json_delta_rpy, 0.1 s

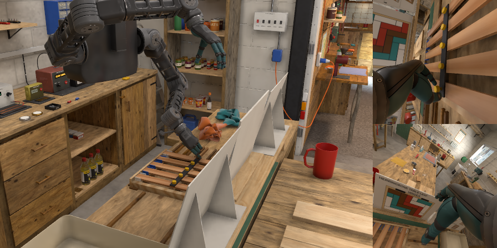R 592 9 590, 0 0 -100, 100 0 0, 96, tips 15 -12 123, 21 106 124, 4 106 125, -13 107 122. L 397 208 86, 21 53 -82, -90 43 5, 12, tips 16 -28 124, 15 -66 125, 7 -45 66, -10 -41 60. Base. Camera 1385 -1105 866, -59 73 -35, 77 63 2

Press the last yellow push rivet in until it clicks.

{"left": {"position": {"x": 0.2, "y": 0.2, "z": 3.1}, "rotation": {"roll": -3.5, "pitch": 1.5, "yaw": 0.2}, "grip": 0.14, "thumb": {"thumb_x": -1.1, "thumb_y": 0.7, "thumb_z": 0.0}, "middle": {"middle_x": 0.0, "middle_y": -0.3, "middle_z": 1.5}, "ring": {"ring_x": 0.0, "ring_y": 0.0, "ring_z": 1.0}}}
